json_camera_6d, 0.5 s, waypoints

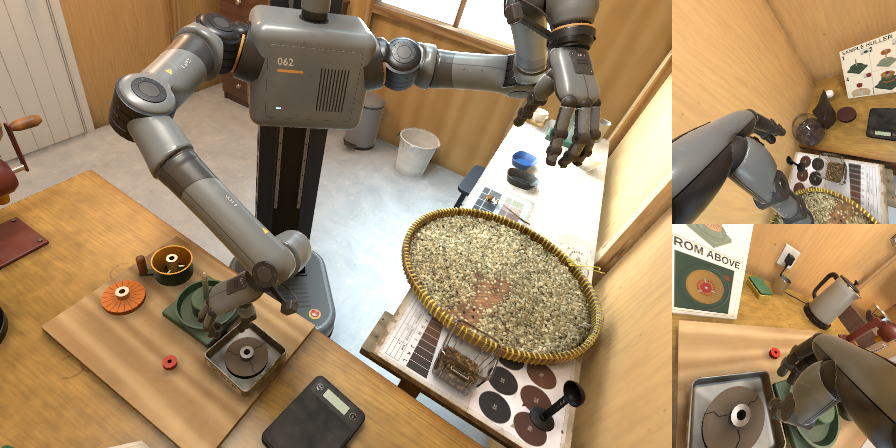R -213 208 794, -15 74 66, -97 2 -25, 30, tips 17 26 123, 26 73 124, 6 71 123, -13 40 66. L 334 -142 652, -16 73 66, -19 -68 71, 96, tips 17 13 122, 29 -106 123, 6 -107 125, -18 -107 121. Base. Camera 1557, 16 -73 -66
{"right": {"position": [-0.213, 0.208, 0.794], "rotation": [0.196, 0.675, -0.711, -0.969, 0.022, -0.247], "gripper": 0.030, "thumb": [0.017, 0.026, 0.123], "index": [0.026, 0.073, 0.124], "middle": [0.006, 0.071, 0.123], "ring": [-0.013, 0.040, 0.066]}, "left": {"position": [0.334, -0.142, 0.652], "rotation": [-0.969, 0.010, -0.246, -0.186, -0.684, 0.706], "gripper": 0.096, "thumb": [0.017, 0.013, 0.122], "index": [0.029, -0.106, 0.123], "middle": [0.006, -0.107, 0.125], "ring": [-0.018, -0.107, 0.121]}, "base": [0.000, 0.000, 0.000]}

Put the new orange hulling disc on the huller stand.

{"right": {"position": [-0.373, 0.113, 0.808], "rotation": [0.193, 0.680, -0.707, -0.969, 0.020, -0.246], "gripper": 0.038, "thumb": [0.017, 0.020, 0.124], "index": [0.026, 0.074, 0.124], "middle": [0.006, 0.074, 0.124], "ring": [-0.013, 0.040, 0.067]}, "left": {"position": [0.333, -0.142, 0.651], "rotation": [-0.969, 0.010, -0.246, -0.186, -0.683, 0.706], "gripper": 0.096, "thumb": [0.017, 0.013, 0.122], "index": [0.029, -0.106, 0.123], "middle": [0.006, -0.107, 0.125], "ring": [-0.018, -0.107, 0.121]}, "base": [0.000, 0.000, 0.000]}
